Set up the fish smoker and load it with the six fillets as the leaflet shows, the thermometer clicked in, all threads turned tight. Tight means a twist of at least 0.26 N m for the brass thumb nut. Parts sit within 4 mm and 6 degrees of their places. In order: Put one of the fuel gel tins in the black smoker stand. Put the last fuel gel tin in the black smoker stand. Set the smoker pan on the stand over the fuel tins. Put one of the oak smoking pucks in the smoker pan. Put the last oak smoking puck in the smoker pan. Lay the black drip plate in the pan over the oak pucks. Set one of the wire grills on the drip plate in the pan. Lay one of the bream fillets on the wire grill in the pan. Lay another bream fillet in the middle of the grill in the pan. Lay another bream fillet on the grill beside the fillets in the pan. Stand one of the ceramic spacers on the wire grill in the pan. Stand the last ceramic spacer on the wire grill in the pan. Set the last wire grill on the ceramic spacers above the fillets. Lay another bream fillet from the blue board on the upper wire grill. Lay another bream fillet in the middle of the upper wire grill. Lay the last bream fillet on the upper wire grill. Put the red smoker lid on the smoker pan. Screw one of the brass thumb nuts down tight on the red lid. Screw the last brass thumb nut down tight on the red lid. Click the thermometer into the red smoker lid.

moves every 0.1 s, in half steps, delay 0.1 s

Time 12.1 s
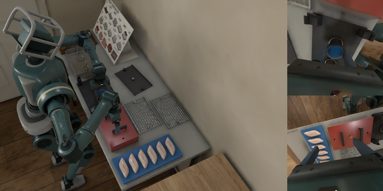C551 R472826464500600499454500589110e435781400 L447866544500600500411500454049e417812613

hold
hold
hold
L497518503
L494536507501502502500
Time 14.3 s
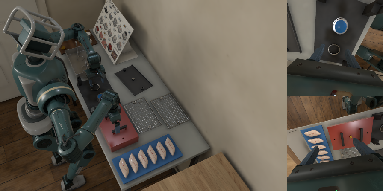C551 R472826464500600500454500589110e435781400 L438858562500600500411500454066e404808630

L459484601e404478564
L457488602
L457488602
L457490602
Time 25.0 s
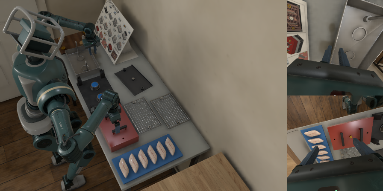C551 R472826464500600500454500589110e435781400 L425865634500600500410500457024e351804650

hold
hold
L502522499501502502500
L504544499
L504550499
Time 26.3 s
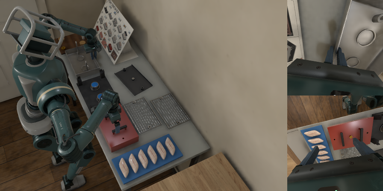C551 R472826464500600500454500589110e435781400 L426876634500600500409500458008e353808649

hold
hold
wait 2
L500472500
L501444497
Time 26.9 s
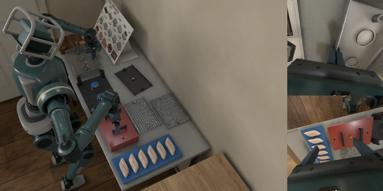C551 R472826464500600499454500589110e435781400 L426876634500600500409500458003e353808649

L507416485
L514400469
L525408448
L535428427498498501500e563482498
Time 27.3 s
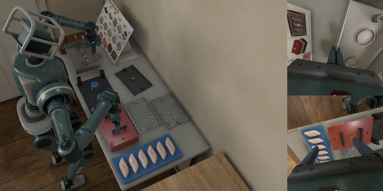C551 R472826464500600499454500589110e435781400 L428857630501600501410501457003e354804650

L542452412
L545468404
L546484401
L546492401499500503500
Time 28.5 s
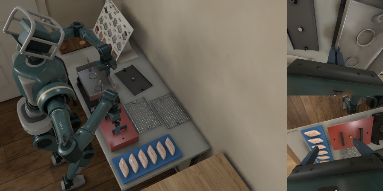C551 R472826464500600499454500589110e435781400 L457852569502600502410503456003e407806628

L504508483
L500500496
hold
L498496501498498505500
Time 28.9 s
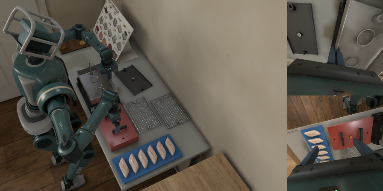C551 R472826464500600499454500589110e435781400 L458854566502600502410503456003e411807624

hold
hold
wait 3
L497496499498500505500
hold
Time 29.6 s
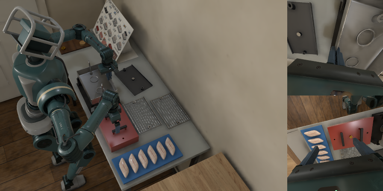C551 R472826464500600499454500589110e435781400 L458854566501600501411502455003e411807624

hold
L497514499
L498530501
L498532501
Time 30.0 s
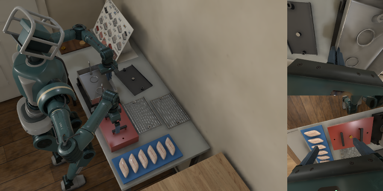C551 R472826464500600500454500589110e435781400 L458855566500600501411501455003e411808624

L498526501
L498516501
hold
L499498498
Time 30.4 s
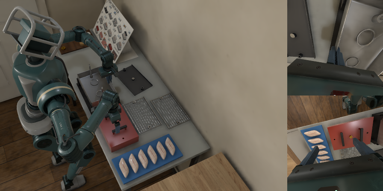C551 R472826464500600499454500589110e435781400 L458862566500600501411500455003e410811623

hold
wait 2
L500500500501500497517
hold
hold
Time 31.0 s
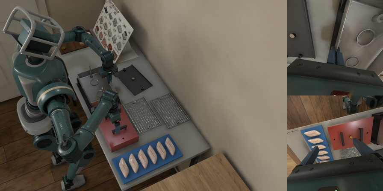C551 R472826464500600499454500589110e435781400 L458862566500600501411500455004e410811623

hold
hold
hold
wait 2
L498476501
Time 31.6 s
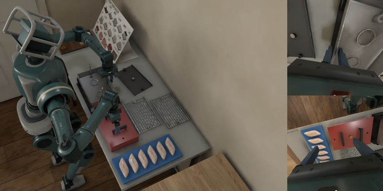C551 R472826464500600500454500589110e435781400 L458862566501600501411501455020e410811623

L497450503
L488434524
L473432548498496501540
L462456574498494501500
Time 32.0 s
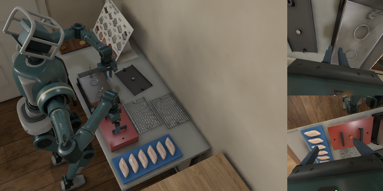C551 R472826464500600500454500589110e435781400 L456851570501600501411501455020e409807626

L456486587500494500500
L451506593501494502500e421494557
L451512593501494502500e415492553
L451516593500494500500
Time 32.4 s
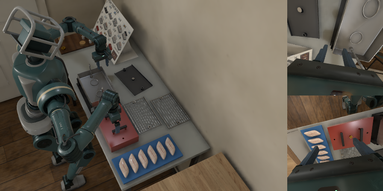C551 R472826464500600500454500589110e435781400 L446848589500600500413500450052e394805638

L451518593500492500500
L451518593501492502500
L451516593501494502500
L449516592500494500500
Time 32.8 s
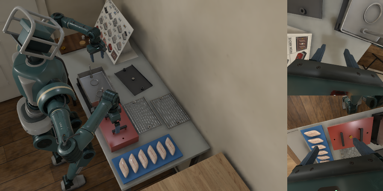C551 R472826464500600500454500589110e435781400 L435852609500600500416500446060e373804647

L449516592502494499500
L451516593502494499500
L453516592500492500500
L451518593501492502500
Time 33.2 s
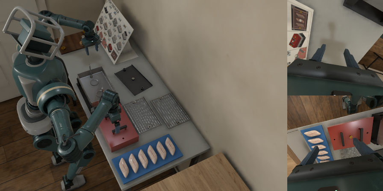C551 R472826464500600500455500589110e435781400 L424855630501600500419501442060e354802650

L450516594501494502500
L449516592500494500500
L451516591500492500500
L451516591500492500500
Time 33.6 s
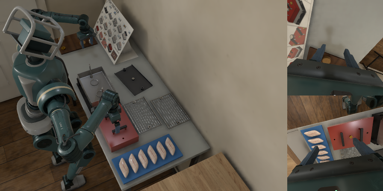C551 R472826464500600500454500589110e435781400 L413859650500600500422500437060e339800649

L453518590502494499500
L455524585503494501500
L461530572501494502500
L474534546
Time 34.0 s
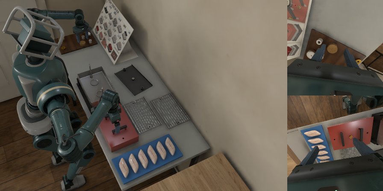C551 R472826464500600500454500589110e435781400 L403864669500600500425500433060e332798647

L487532522
L496520508
hold
hold
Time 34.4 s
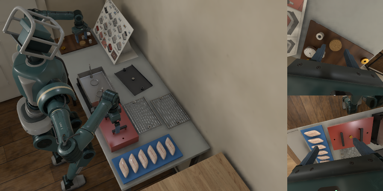C551 R472826464500600500454500589110e435781400 L401870674500600500426500433060e332799647

hold
hold
L500514500
L500528500
L500532500
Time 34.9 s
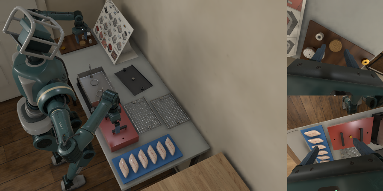C551 R472826464500600500454500589110e435781400 L401872674500600500426500433060e332799647

L500526500
L500514500
L500504500
hold
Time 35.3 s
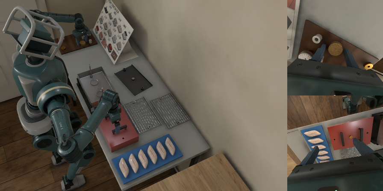C551 R472826464500600500454500589110e435781400 L401876674500600500426500433060e333801647

L500500500500500500481
hold
hold
hold
L500500500500500500497
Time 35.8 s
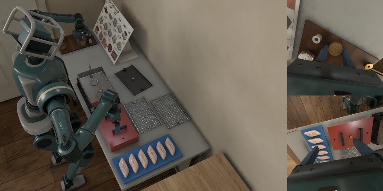C551 R472826464500600500454500589110e435781400 L401876674500600500426500433043e333801647

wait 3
L500474500
L501446497
L506420487
L511408472
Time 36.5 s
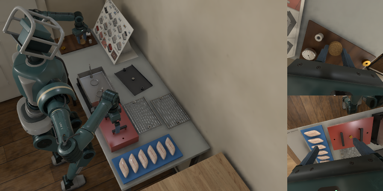C551 R472826464500600499454500589110e435781400 L401870674500600500426500433042e332799647

L515410454500502500500
L521420437500504500500
L526434422498506501500e508488505
L532446413497506499500
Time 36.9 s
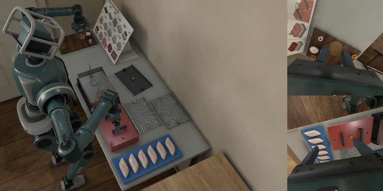C551 R472826464500600499454500589110e435781400 L404851664500600501425500434042e331796647

L534458408499504498500
L534468404500504500500
L536474401498506501500
L536480401498506501500
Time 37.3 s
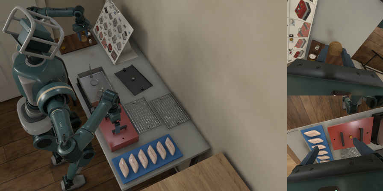C551 R472826464500600499454500589110e435780400 L411841644500600501422501437042e336796648

L536482401498506501500e567500509
L537482399498506501500
L537480399500506500500
L535482399500506500500
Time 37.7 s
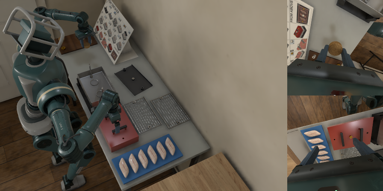C551 R472826464500600500454500589110e435782400 L419837622500600500420500441042e351796650

L535482399497506499500
L535482399497506499500e592484485
L535482399498506501500e598472476
L535482399500506500500e601474468
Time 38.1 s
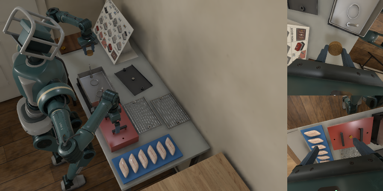C551 R472826464500600499454500589110e435781400 L426833600500600500417500444042e372795648

L535482399499506498500e595460458
L535482399497506499500e591460451
L535482399498506501500e590470443
L535486399498506501500e588480433
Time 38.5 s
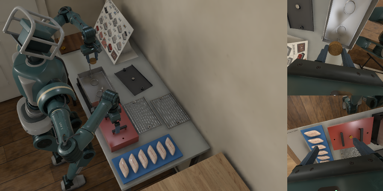C551 R472826464500600499454501589110e435781400 L434829578500600501414500448042e393787640

L535500399500506500500
L534518404499506498500
L529548417499506498500
L522572434
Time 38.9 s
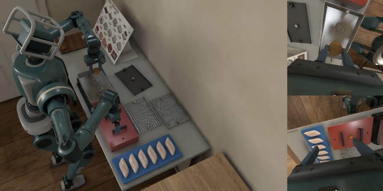C551 R472826464500600499455500589110e435781400 L442829556500600501412500452042e412785624

L515586460
L508588482
L502572495
L500548500
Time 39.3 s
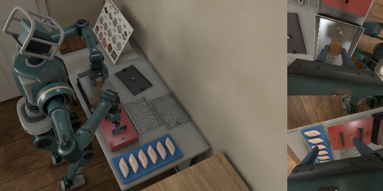C551 R472826464500600499454500589110e435781400 L445846546500600501411500454042e418794616

L501524502500502500500
hold
hold
hold
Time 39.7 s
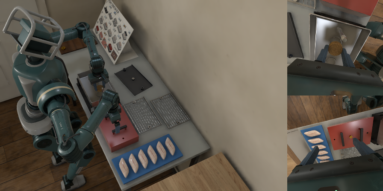C551 R472826464500600500454500589110e435781400 L445853546500600500411500454042e418798616

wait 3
L501498502
hold
L500500500
hold
L500504500
L500516500
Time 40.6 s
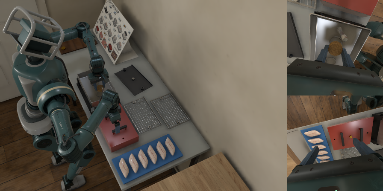C551 R472826464500600500454500589110e435781400 L445852546500600500411500454042e418798616

L498530501
L498538501
L498540501
L498534501
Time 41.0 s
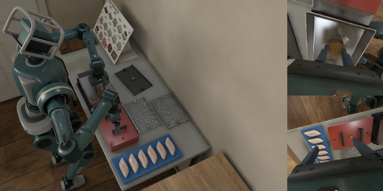C551 R472826464500600500454500589110e435781400 L445858546500600500411500454042e418801616

L500524500e498508501
L500514500
L500506500500500500513
hold
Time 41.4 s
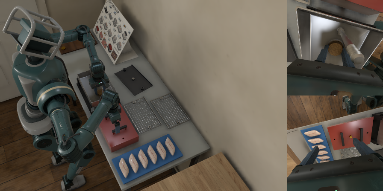C551 R472826464500600500454500589110e435780400 L445864546500600500411500454042e418803616

hold
hold
hold
hold
L500474500
